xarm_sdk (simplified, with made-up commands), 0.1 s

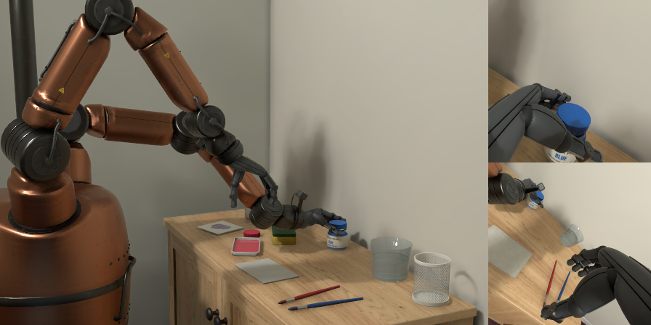R 482 -112 214, 1 1 -100, 97 23 1, 68, tips 12 -1 104, 18 80 105, 3 80 105, -11 80 102. L 744 179 62, 88 -28 -39, -33 -94 -5, 81, tips 13 9 104, 18 -85 105, 3 -87 105, -10 -88 102. Camera 352 -1654 618, 7 98 -20, 100 -7 0
right.set_servo_cartesian([482.1, -111.9, 213.5, 179.6, -0.2, 103.0])
right.set_gripper_position(719)
right.move_thumb(12.3, -0.9, 104.5)
right.move_index(18.1, 79.9, 104.9)
right.move_middle(3.4, 79.8, 105.1)
right.move_ring(-10.9, 79.5, 102.3)
left.set_servo_cartesian([744.1, 178.6, 61.7, -172.6, -66.7, -25.9])
left.set_gripper_position(850)
left.move_thumb(12.7, 9.2, 103.6)
left.move_index(17.5, -85.5, 105.4)
left.move_middle(3.4, -87.4, 105.4)
left.move_ring(-10.0, -87.9, 102.3)

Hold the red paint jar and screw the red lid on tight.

right.set_servo_cartesian([484.9, -78.1, 204.8, 179.3, -0.4, 105.7])
right.set_gripper_position(718)
right.move_thumb(12.4, -1.0, 104.5)
right.move_index(18.0, 80.0, 104.9)
right.move_middle(3.4, 80.0, 105.1)
right.move_ring(-10.8, 78.9, 102.3)
left.set_servo_cartesian([733.7, 184.6, 108.1, -172.6, -66.7, -25.7])
left.move_thumb(12.8, 10.0, 103.8)
left.move_index(17.6, -87.2, 104.8)
left.move_middle(3.5, -87.6, 105.1)
left.move_ring(-9.9, -87.9, 102.3)
